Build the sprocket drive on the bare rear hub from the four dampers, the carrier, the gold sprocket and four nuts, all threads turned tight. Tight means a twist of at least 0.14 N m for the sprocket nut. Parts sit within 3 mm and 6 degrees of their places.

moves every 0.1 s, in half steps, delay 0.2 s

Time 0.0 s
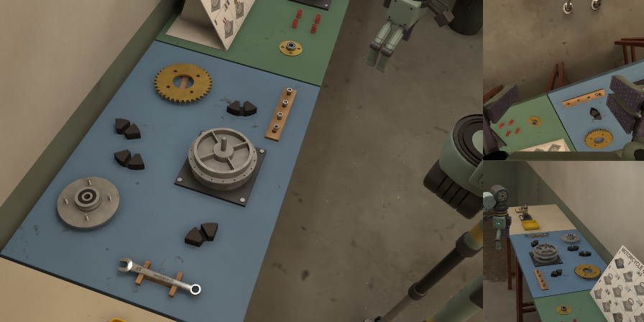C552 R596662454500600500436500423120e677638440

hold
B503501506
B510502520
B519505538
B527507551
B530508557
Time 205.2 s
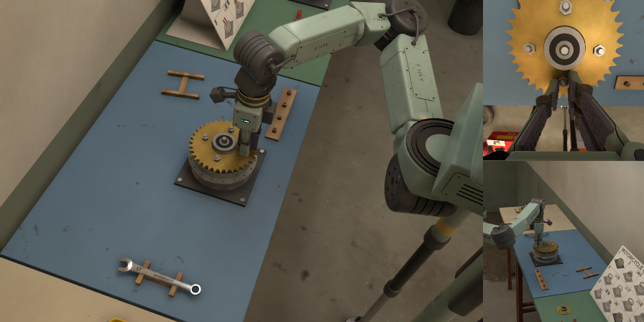C552 R521700415500600500549500587013e598646461

R497500497500594500510e497494497
R500500500500518500506
R501500501500436500500e490546516
R503500503500394500500
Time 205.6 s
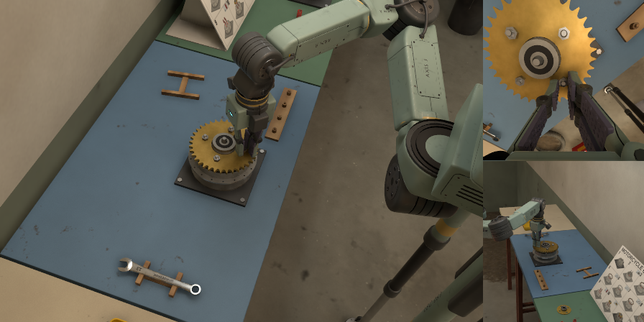C552 R521700414500600500594500534017e599644460

R503500503500386500500
R504500504500386500500e497526506
R501502504500406500490e500504500
R499500501500480500500
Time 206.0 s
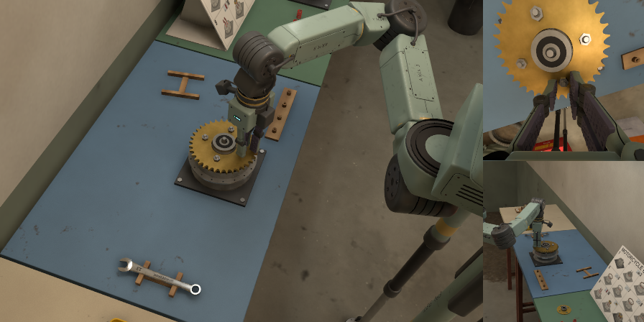C552 R521700415500600500547500588019e597653463

R499500499500564500500
R499500496501608501500
R499500496503616500500
R497500497500612500500e504468490
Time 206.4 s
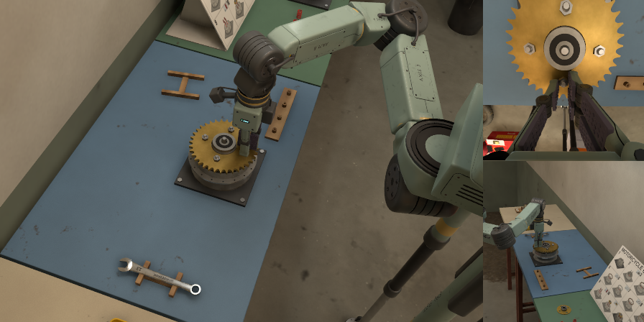C552 R521700415500600500550500587013e599646461

R497500497500596500510e496494499
R500500500500520500506
R503500500500436500500
R503500503499392499500
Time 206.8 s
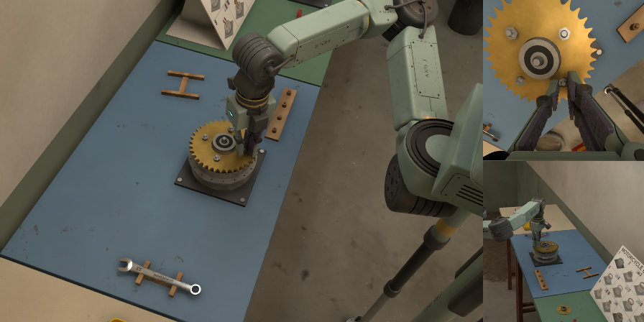C552 R521700414500600501594500534014e599643460

R504500504499384499500e489556514
R503500506500386500500e493544510
R501500504500406500490e501506501
R500500500500480500500
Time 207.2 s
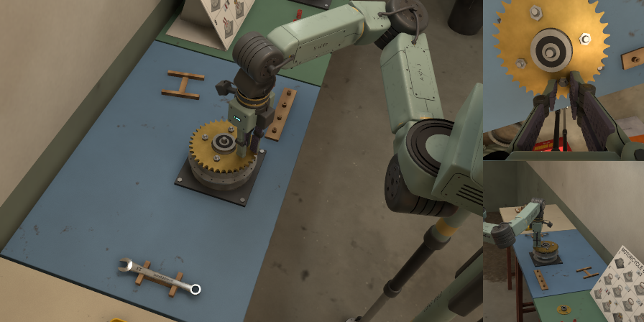C552 R521700415500600500548500588019e597653463

R499500496500564500500
R499500496500608500500
R496500496500616500500
R497500497500614500500e504464487
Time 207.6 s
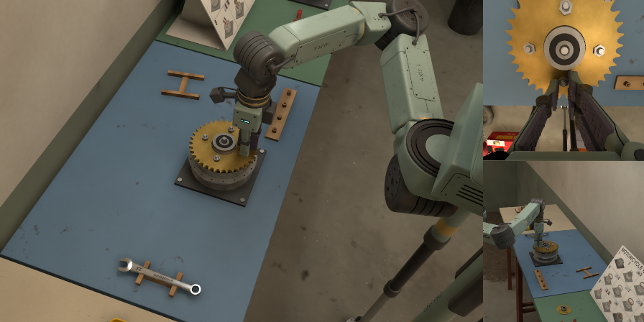C552 R521700415500600500549500587013e599646461

R497500497500594500510e500490497
R500500500500518500506
R503500503501436499500e492540514
R503500503500392500500
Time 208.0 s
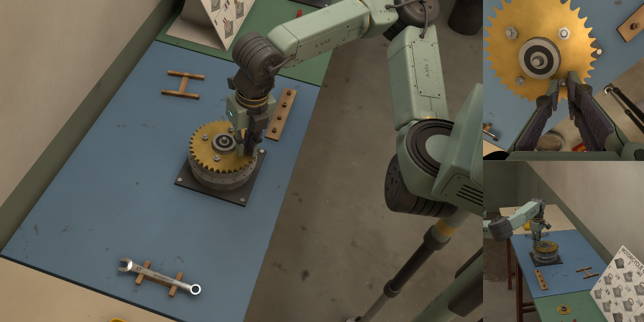C552 R521700414500600500594500534014e599643460

R503500503500386500500
R503500503500388500500
R501500504500406500490e501506501
R499500501500482500500
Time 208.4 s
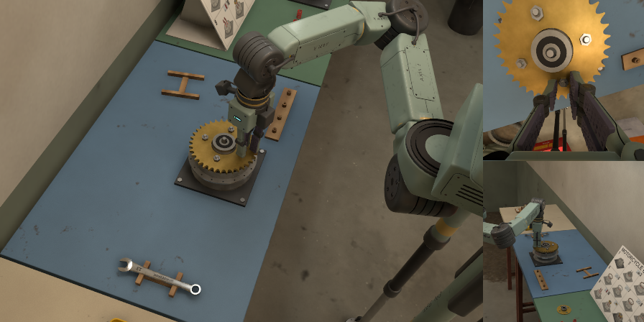C552 R521700415500600500547500588018e597653463

R500500497501564499500
R499500496500608500500
R499500496500614500500
R497500497500612500500e504476493
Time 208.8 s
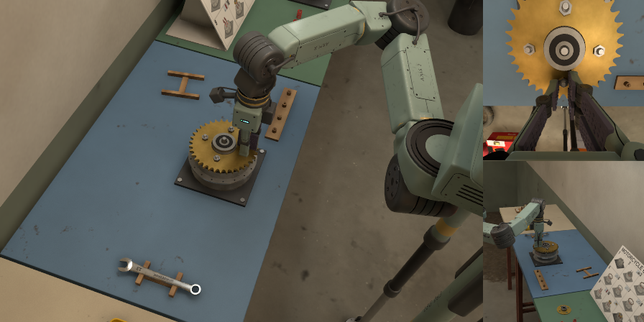C552 R521700415500600500550500587013e599645461

R497500497500594500510e497492497
R500500500500518500506
R503500500500436500500
R504500501500392500500
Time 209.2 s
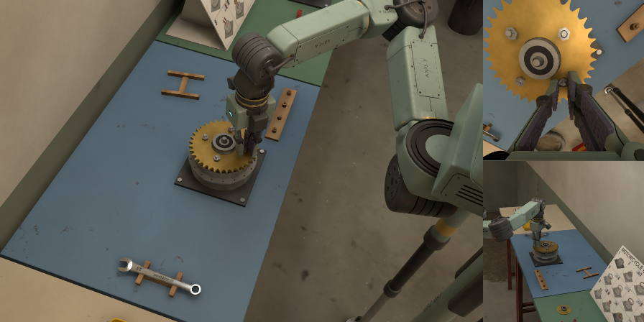C552 R521700415500600500594500534016e599642460

R504500504501388499500e487554516
R503500506501396499500
R501500504500414500500e496522504
R500500503500448500500
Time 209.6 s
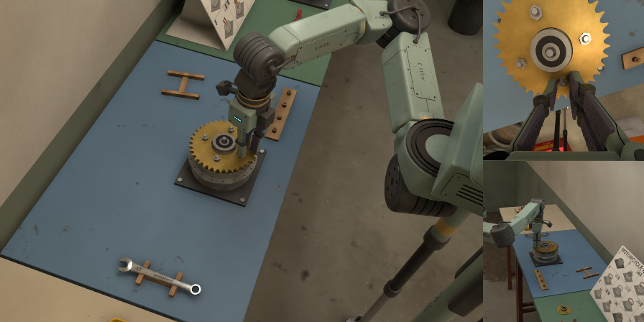C552 R522700415500600500548500588019e597653463

R500500500
hold
hold
R499500499500538500490
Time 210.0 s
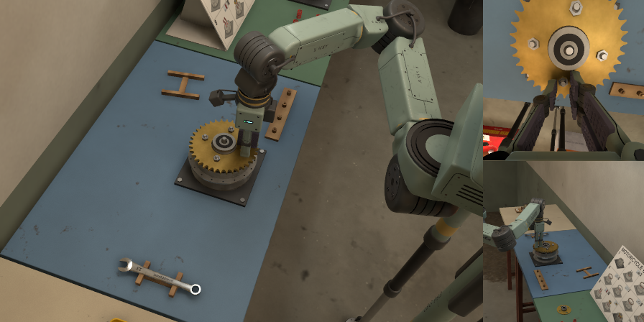C552 R522700416500600500518500598019e597653463

R499500496500576500500
R499500496500600500500
R499500496500610500500
R497500497500612500500
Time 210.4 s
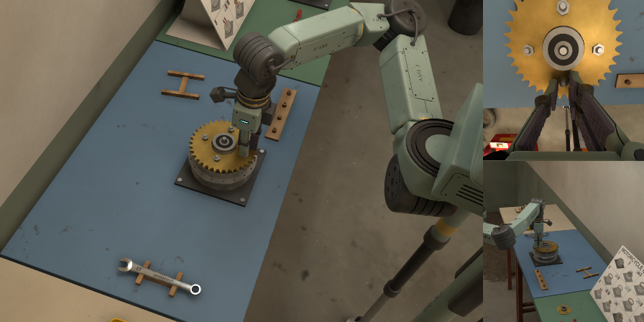C552 R521700415500600501550500586014e598647461

R497498497500596500505e501484496
R500498500500520500500e493530510
R503498500500438500500
R504502504500394500500
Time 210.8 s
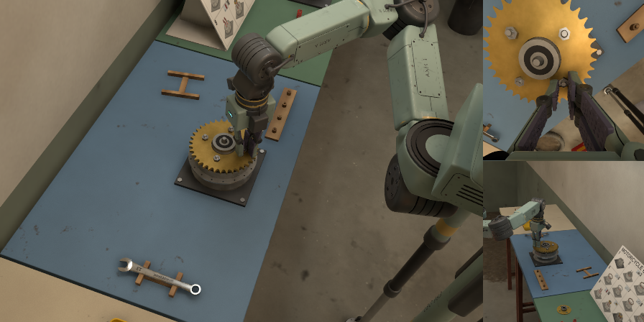C552 R521700414500600500594500535014e598644460

R504500504500384500500
R501500504500388500500e496520504
R500500503500404500491e501504501
R500500500501480499500
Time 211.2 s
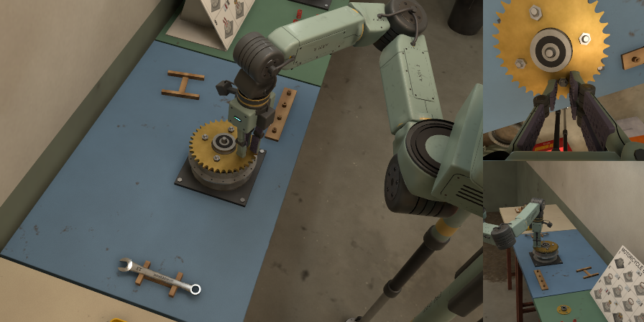C552 R521700415500600500547500588018e597653463

R500502497500562500500
R499500496500608500500
R497500497500616500500
R497500497500614500496e504462487
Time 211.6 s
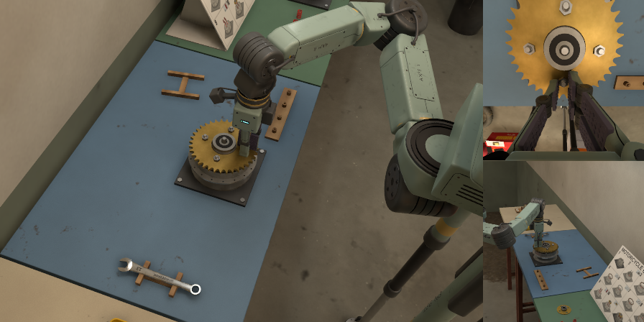C552 R521700415500600500549500587013e599646461

R497500497500594500510e496496499
R500500500500518500505
R504500501500436500500e490544513
R503500503500392500500
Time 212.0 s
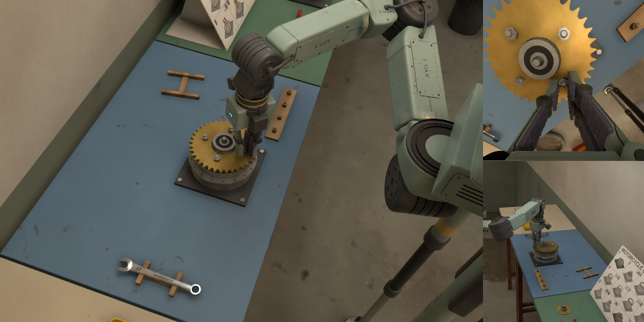C552 R521700414500600500594500534015e598644460

R503500503500384500500
R501500504500388500500e497524506
R501500504500406500491e504504501
R501500501500482500500
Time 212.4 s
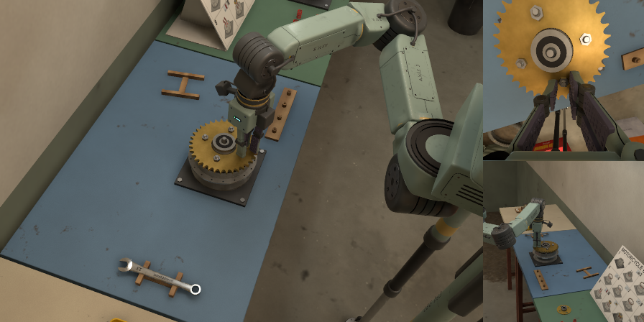C552 R521700415500600500547500589018e597653463

R500500497500562500500
R499500496500606500500
R496500496500616500500
R497500497500616500500e504456484
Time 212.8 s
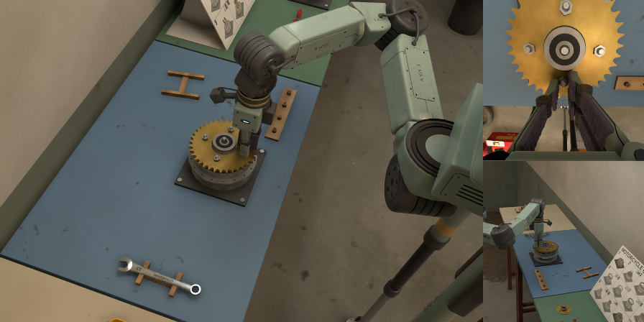C552 R521700415500600500549500587013e599647461

R496500499500594500510e496490496
R500500500500516500506e492526509
R503500503500436500500
R504500501500394500500
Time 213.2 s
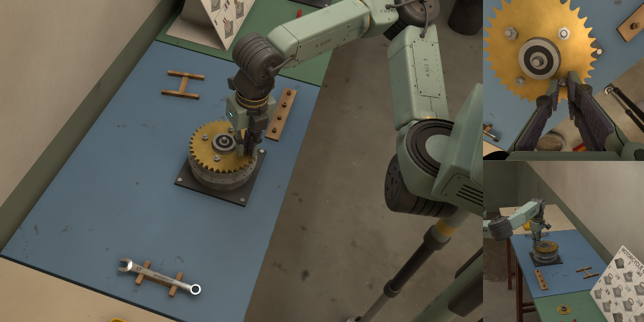C552 R520700414500600500594500534015e599644460

R503500503501384499500
R501500504501388499500
R501502504500406500490e501510501
R501500501500480500500
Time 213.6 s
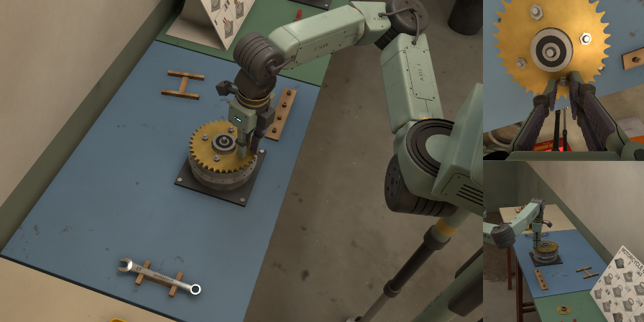C552 R521700415500600500547500588019e597653463

R500500497500564500500
R499498496500608500500
R497498497500616500500
R497498497500614500500e503466489
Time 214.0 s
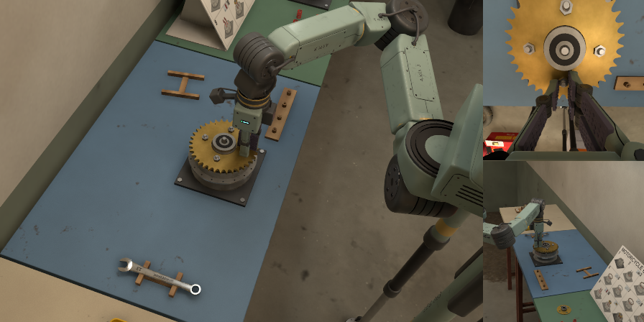C552 R521700415500600500549500587013e599646461

R497498497500596500510e497490497
R500498500500520500506
R503498500500436500500
R503500503500392500500e490552516
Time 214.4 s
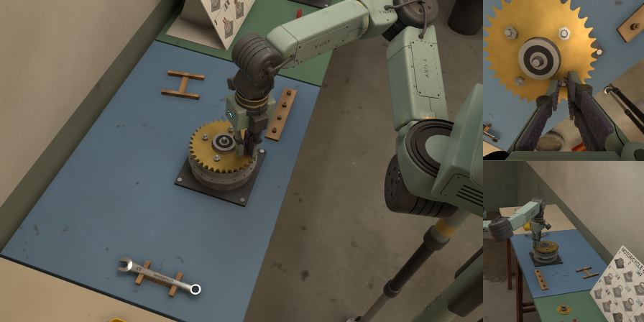C552 R521700414500600500594500534014e599643460

R504502504500384500500
R503502506500388500500
R501500504500404500490e499508501
R500500500501480499500
